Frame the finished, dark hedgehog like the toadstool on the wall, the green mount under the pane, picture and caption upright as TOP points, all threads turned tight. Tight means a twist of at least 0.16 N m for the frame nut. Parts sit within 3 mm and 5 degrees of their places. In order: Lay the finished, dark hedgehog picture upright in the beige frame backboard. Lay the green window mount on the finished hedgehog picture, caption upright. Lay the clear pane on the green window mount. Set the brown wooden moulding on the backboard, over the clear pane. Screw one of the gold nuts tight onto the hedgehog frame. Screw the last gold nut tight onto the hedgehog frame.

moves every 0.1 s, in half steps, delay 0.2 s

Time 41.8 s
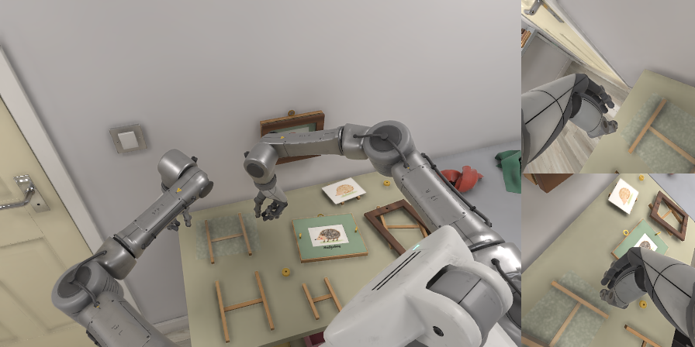C540 R493703438453588490585548522003t517542632i525561634m506562634r489543569e570617405 L435695424535593494593464492022t515468634i526429636m506431635r489457572e411653340

R501518498500502503500 L505558506504478485500t500496499i500503499m500503499r500500499e508538499
L501538498504490495500t500501500i500501500m501500500e506526499
L502518497t500499500i500501500m500501500
L504506498t500493498i499504499m500504499r500499499
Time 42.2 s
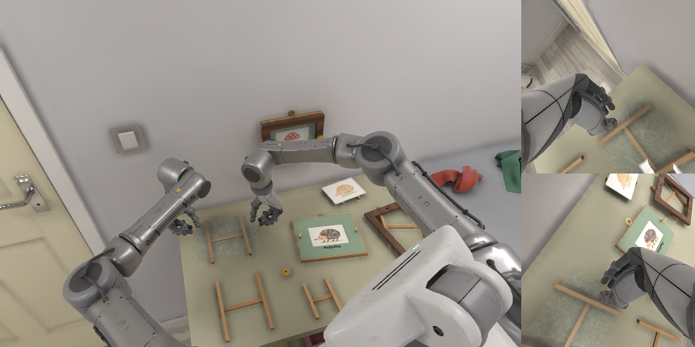C540 R490709439451587492586550513014t516536634i525566636m507566635r489543571e567624405 L439707430550587507585450514013t516464634i526434635m506435635r489457571e414655343

Lt500501500i500501500m500499500r500500499
Lt500502501r500500501
Lm500498501
R502506497 L501506496
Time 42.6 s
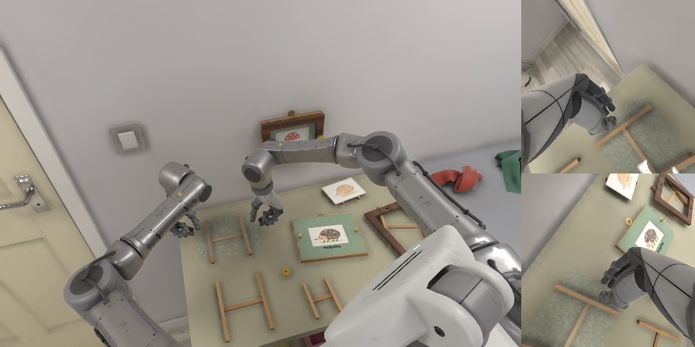C540 R491709439451587492585550514015t516535634i525566636m507566635r489543571e567624405 L439709430549587508586450514011t516463633i525436635m507435635r489457570e414656343

R502520497 L501518496
R501532498 L501532498
R501538498 L501540498
R504534498 L501534498
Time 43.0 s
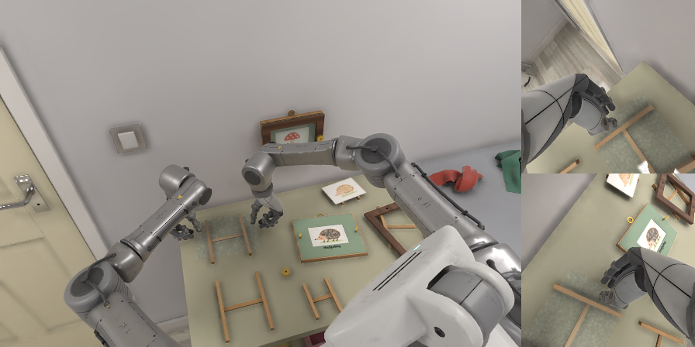C540 R490712438451587492585550514015t516535634i525566636m507566635r489543571e567625405 L439712430549587508586450514014t516465634i526435635m507435636r489457571e414658342

R504524498 L502524497500500500500
R502510497 L504510498
R502502497 L504502498
hold
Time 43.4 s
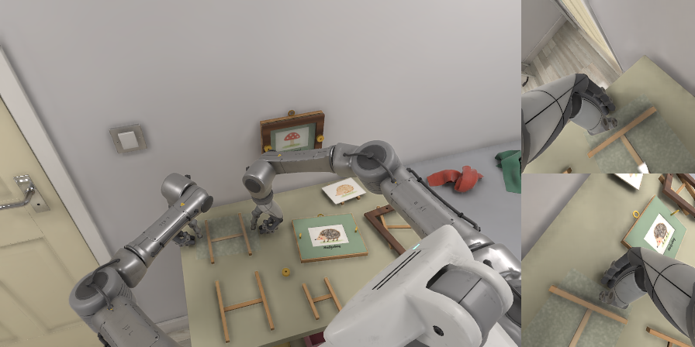C540 R490719438451587492585550514015t516535634i525566636m507566635r489543571e566630405 L439720430549587508586450514014t516465634i526435635m507435636r489457571e415662342

hold
R498498499 L506496499
R497498498 L510496500
R495498496 L512496501
R494498498 L510496500
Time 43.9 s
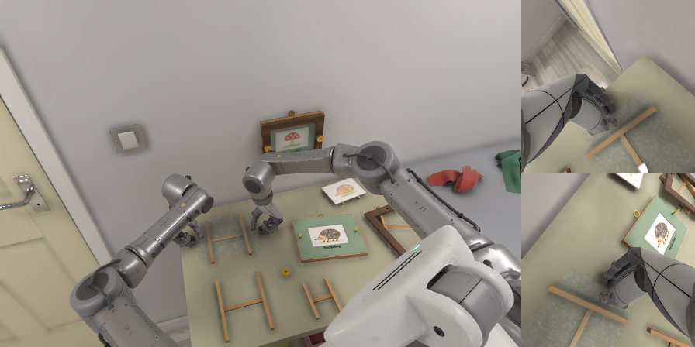C540 R490720438451587492585550514015t516535634i525566636m507566635r489543571e565631405 L439720430549587508586450514014t516465634i526435635m507435636r489457571e415662342

R492498497 L511498499
R492498497m500499500 L511498499
R494498495i500498499 L513498500m500501499
R494498495i500497499m500497500 L513498500m500502499
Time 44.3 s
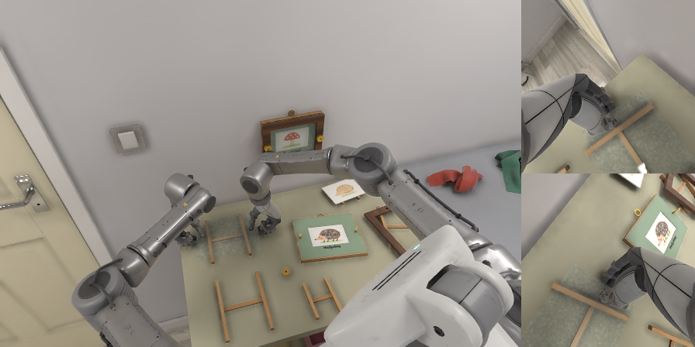C540 R489720438451587492586550514016t516535634i526567636m507567635r489543571e564631404 L440720430549587508586450514015t516465634i526433636m507433636r489457571e415662342

hold
Ri500496499m500498500 Li499503500m500503499
R500498497m500498499 Li499504499m500504498
Ri499495498
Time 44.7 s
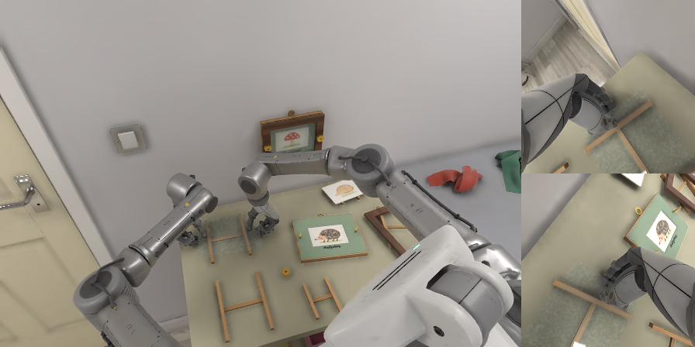C540 R487720438451587492585550514015t516536634i526568636m507566636r489543571e563632404 L442720430549587508586450514016t516465635i526432636m507432636r489457571e416662343

R500496497t500501500i499496499m500497499 L506496499
R500488497t500505499i499495499m500496499r500500499 L506486499i500505499m500504499
R501476496t501509497i499493498m500494497r500500497 L507476498
R501470496t501510497i498491497m499493497 L507470498m499505499
R501472496t500509497i498490497r500500497 L506470499i499505498
R500482497t500508498r500500497
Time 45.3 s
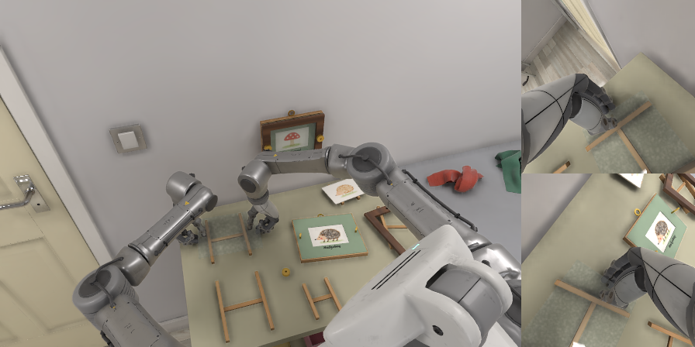C540 R487718438450586492585550514014t516538634i526569636m507566636r489543570e563630404 L442718430549587508586450514015t516465635i526433636m507433636r489457571e416661343

Rt500508498i499491498r500500497 Li499505498m500505498
Rt500508498r500500497
Rt500509498m500494498r500501497 L504494498i499505499
Rt500508498r500501497 L504492498m500505498
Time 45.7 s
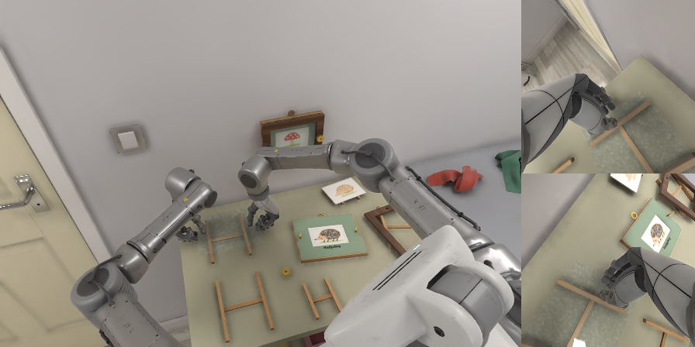C540 R487714438450586492585550514013t517538634i526568636m506565635r489543566e564628404 L442715430549587508586450514015t516465635i526434635m506433636r489457571e415660343

R500488497t500508497r500501497 L506486499
R502478497t500508497r500501498 L508478499i499506498
R518470496t500508497 L524470498
R538466497t500508497r500501499 L544466499m500505498e511484519
